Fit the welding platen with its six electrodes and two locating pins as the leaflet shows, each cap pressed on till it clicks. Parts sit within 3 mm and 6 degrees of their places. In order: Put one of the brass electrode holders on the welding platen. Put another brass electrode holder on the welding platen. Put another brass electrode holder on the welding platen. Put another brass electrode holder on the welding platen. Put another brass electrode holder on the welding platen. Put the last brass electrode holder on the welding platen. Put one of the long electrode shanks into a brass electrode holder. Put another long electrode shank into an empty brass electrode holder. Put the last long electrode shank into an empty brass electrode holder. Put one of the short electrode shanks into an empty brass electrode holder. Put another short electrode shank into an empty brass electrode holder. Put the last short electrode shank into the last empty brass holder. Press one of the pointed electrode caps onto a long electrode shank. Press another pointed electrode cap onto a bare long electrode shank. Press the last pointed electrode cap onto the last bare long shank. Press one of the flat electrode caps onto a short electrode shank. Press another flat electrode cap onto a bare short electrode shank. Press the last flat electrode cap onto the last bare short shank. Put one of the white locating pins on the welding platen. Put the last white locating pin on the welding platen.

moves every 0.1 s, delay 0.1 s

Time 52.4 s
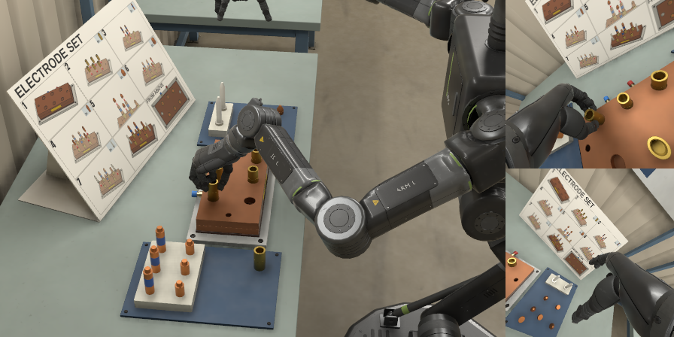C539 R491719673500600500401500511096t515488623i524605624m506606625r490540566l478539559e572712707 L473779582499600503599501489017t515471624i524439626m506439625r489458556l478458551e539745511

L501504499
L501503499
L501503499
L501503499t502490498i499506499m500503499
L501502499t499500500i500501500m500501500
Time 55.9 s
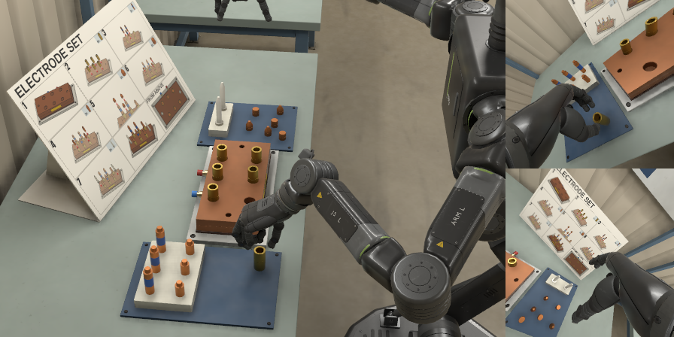C539 R491719673500600500401500511096t515488623i524605624m506606625r490540566l478539559e571712707 L499780539500600500599500489032t515477625i524429625m506430626r490459566l478461560e566740469

L501512500
L501517500
L501516500t500497500i500502500m500503500
L501512500t500494500i500505500m500506500
L502508500
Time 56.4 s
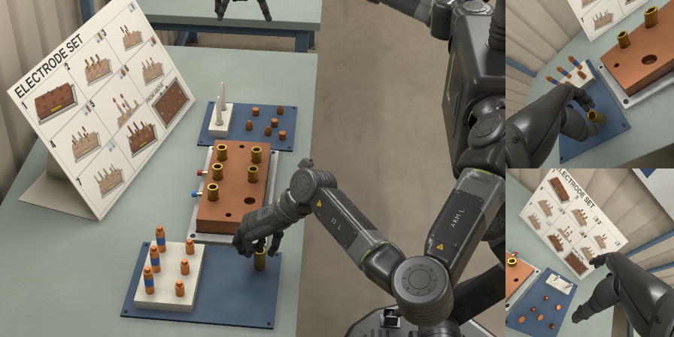C539 R491719673500600500401500511096t515488623i524605624m506606625r490540566l478539559e571712707 L499788539500600500599500489028t515474625i524431625m506432626r490459566l478461560e567743469

L501504500t500495500i500505500m500506500
L501501500t500495500i500505500m500506500
Lt499500500i500505500m500506500
Li500505500m500500499
Lt500494498i500501499m500503498
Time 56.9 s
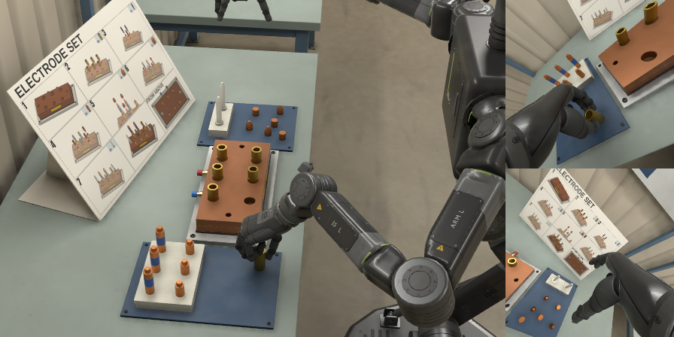C539 R491719673500600500401500511096t515488623i524605624m506606625r490540566l478539559e571712707 L499789539500600500599500489020t515473625i524438626m506438626r490459566l478461560e568743469

Lt501486496i499503498m500505497r500500498l501499498
Lt502481495i499505498m499508497r500500497
Lt501486497i499505499m499507498l501499497
Lr500500497
L501495500i499506498r500500497l500500498
